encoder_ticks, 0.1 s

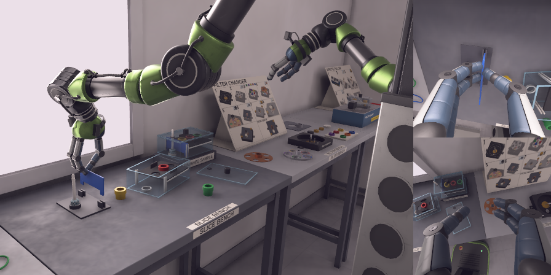R joints 7 -10 132 50 -92 74, 501 -159 332, 67 12 -74, 17 -99 0, 43, tips 0 -31 146, 12 29 147, -12 29 147. L joints 34 25 60 32 -93 70, 543 481 95, 2 13 -99, 29 -95 -12, 0, tips 0 8 145, 12 -7 146, -12 -6 146. Torso joints 758. Camera -434 728 478, 80 -53 -28, -54 -84 4
2128,1939,3552,2619,996,2884,43,0,-31,146,12,29,147,-12,29,147,2437,2329,2732,2413,994,2850,0,0,8,145,12,-7,146,-12,-6,146,758

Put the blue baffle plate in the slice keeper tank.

2129,1939,3552,2619,996,2884,43,0,-31,145,12,30,147,-12,30,147,2400,2279,2853,2422,968,2945,0,0,-3,140,12,1,143,-12,3,143,757
